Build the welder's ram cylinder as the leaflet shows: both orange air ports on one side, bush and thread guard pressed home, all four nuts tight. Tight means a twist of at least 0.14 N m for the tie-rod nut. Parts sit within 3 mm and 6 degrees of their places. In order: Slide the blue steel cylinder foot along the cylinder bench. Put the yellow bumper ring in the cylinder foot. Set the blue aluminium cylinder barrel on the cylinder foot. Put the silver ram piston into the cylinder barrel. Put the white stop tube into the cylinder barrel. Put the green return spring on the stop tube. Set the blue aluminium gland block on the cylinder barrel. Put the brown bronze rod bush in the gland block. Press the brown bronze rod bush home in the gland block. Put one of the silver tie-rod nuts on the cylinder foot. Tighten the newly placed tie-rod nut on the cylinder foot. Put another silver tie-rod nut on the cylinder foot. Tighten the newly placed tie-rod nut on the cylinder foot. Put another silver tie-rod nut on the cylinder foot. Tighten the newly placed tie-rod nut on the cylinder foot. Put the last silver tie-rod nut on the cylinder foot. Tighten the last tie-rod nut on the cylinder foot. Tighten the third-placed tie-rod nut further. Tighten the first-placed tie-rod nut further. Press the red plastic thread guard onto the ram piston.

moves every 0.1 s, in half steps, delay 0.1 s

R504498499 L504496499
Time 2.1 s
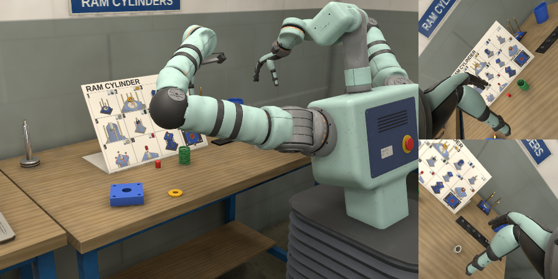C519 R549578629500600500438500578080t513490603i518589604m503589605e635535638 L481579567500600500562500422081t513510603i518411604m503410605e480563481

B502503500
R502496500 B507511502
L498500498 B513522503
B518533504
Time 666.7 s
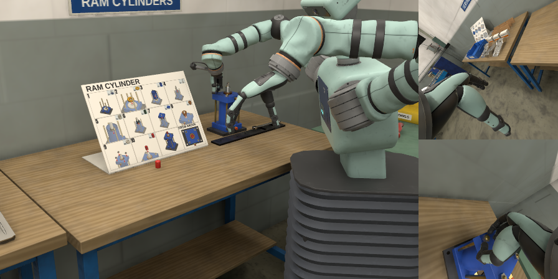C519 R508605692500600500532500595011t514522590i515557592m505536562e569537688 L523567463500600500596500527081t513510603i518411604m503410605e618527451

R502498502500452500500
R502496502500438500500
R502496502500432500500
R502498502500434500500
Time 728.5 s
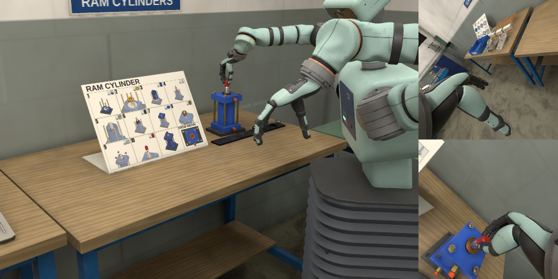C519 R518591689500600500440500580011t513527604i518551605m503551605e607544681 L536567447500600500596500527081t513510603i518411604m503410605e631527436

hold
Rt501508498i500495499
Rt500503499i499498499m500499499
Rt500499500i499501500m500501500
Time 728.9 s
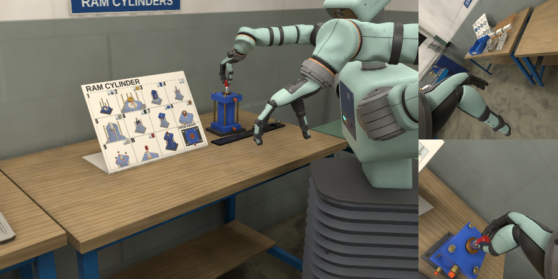C519 R518591689500600500440500580011t513527604i518551605m503551605e606544681 L536567447500600500596500527081t513510603i518411604m503410605e631527436

Rt500498500i499502500m500502500
Rt500498500i500502500m500502500
R502486500t500498500i500503500m500503500
R504472499t500495500i500506500m500506500
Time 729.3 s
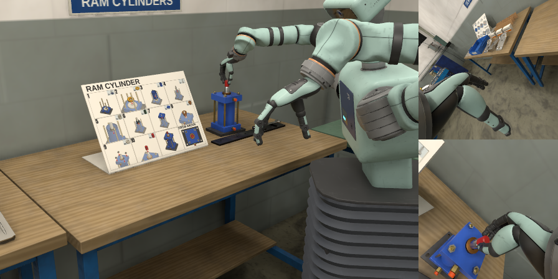C519 R518591689500600500440501580015t512525605i518553605m503553605e607544681 L536567447500600500596500527081t513510603i518411604m503410605e631527436

R504468497t500493500i500508500m500508501
R504472497
R504482497t500496500i500504500
R502492500m500502500
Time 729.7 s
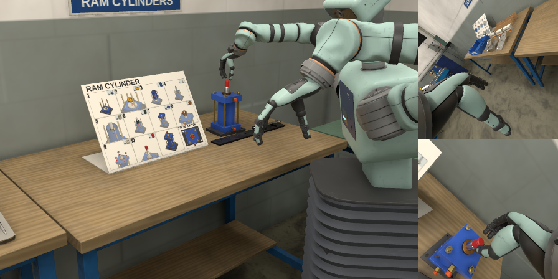C519 R518585689500600499440500580029t512519605i518560605m503560605e607543681 L536567447500600500596500527081t513510603i518411604m503410605e631527436

hold
hold
Rt500504500i500498500m500497500
Rt500506500i500495500m500495500
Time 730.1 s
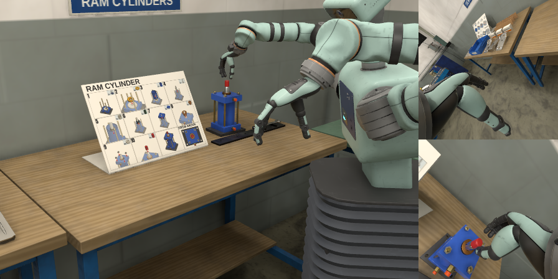C519 R518585689500600500440500580030t512518605i518561605m503561605e607543681 L536567447500600500596500527081t513510603i518411604m503410605e631527436

Rm500495500
R502498500t500505500i500495500m500495500
R502504500t500504500i500495500m500495500
R502512498t500504500i500495500m500495500
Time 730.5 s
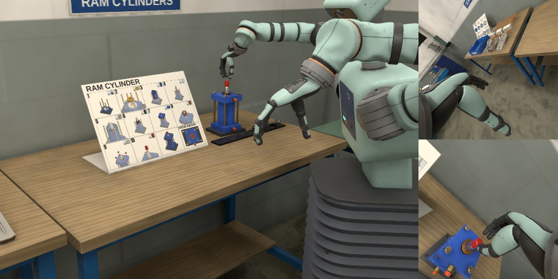C519 R518586689500600500440500580018t512524605i518555605m503555605e607543681 L536567447500600500596500527081t513510603i518411604m503410605e631527436

R502512500t500504500i500495500m500495500
R502508500t500505500i500495500m500495500
R502506500t500505500i500495500m500495500
R502506500t501505499i500497499m500498499
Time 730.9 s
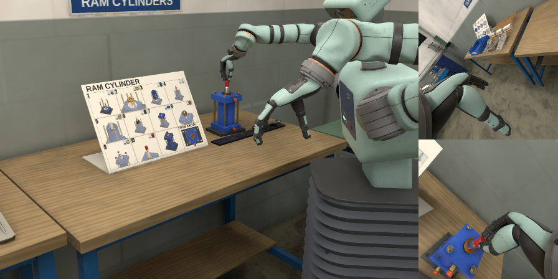C519 R518588689500600500440500580008t513529605i518549605m503549606e607544681 L536567447500600500596500527081t513510603i518411604m503410605e631527436

R504510499t501506498i500496499m500498499
R504514499
R502512500
Ri499496498
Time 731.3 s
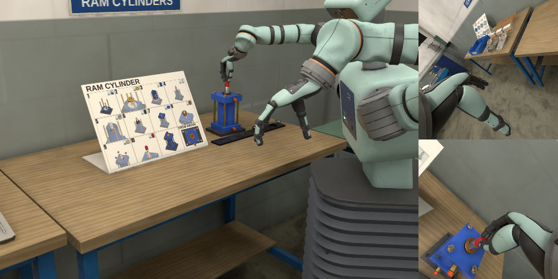C519 R518589689500600500440500580007t513530604i518549606m503550605e607544681 L536567447500600500596500527081t513510603i518411604m503410605e630527436

hold
hold
R502498502t500503500i500498500m500499500
R502484502t500501500i500500501m500500501
R504468501t500499500i500501501m500501500
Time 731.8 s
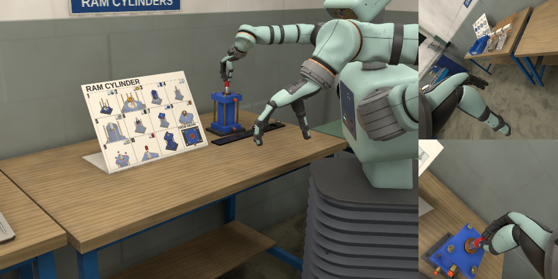C519 R518588689500600500440500580006t513530604i518549605m503550606e607544681 L535567447500600500596500527081t513510603i518411604m503410605e630527436

R510454499t500497500i500503500m500502500
R536450497t500491500i500508500m500508500
R564454498t500486500i500513500m500513500
R585460499t500482500i500517500m500517500
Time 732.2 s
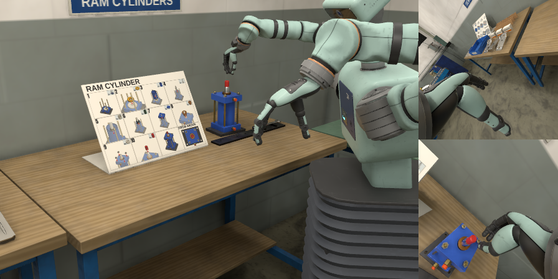C519 R525579689500600500440500580020t513523604i518556606m503557606e614543681 L536567447500600500596500527081t513510603i518411604m503410605e631527436

R593468500t500481500i500518500m500518500e580518496
R595470500t500485500i500514500m500514500e580524492
R593470500e579522488
R591472498e574520482
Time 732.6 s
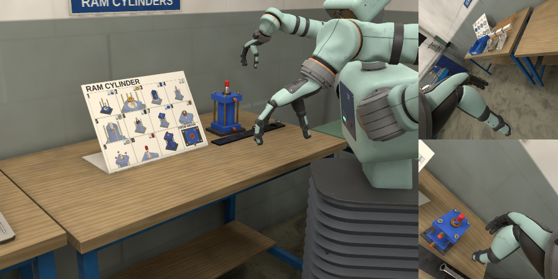C519 R545572689499600500440499580057t513505605i518574606m503575606e632548679 L536567447500600500596500527081t513510603i518411604m503410605e630527436

R584474497e566518479
R566480499e550514481
R546484500e535510487
R526490499e517504494
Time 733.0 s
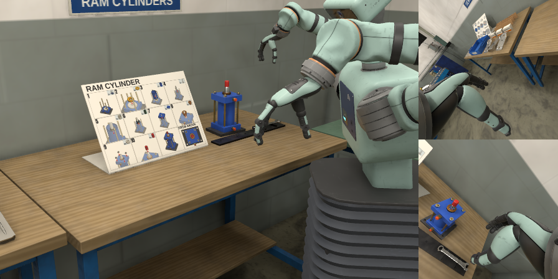C519 R560568689499600500440500580060t513503604i518575606m503576606e644551675 L536567447500600500596500527081t513510603i518411604m503410605e630527436

hold
hold
hold
hold
